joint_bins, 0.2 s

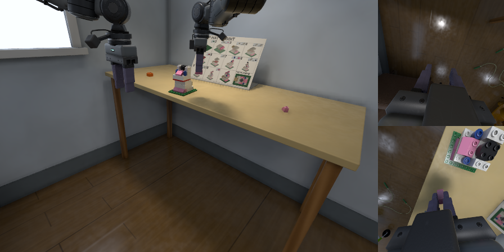R joints -5 0 -12 95 -43 -91 -39, 364 -119 879, -1 0 -100, 100 7 -1, 14. L joints -11 36 -73 116 5 -79 41, 75 83 858, -1 0 -100, -50 -86 0, 46. Torso joints 614. Base. Camera -464 -213 1026, 88 13 -46, 17 -98 5

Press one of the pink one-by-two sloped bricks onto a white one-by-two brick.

138 122 117 124 166 119 176 1 128 128 128 128 128 128 128 126 128 128 128 128
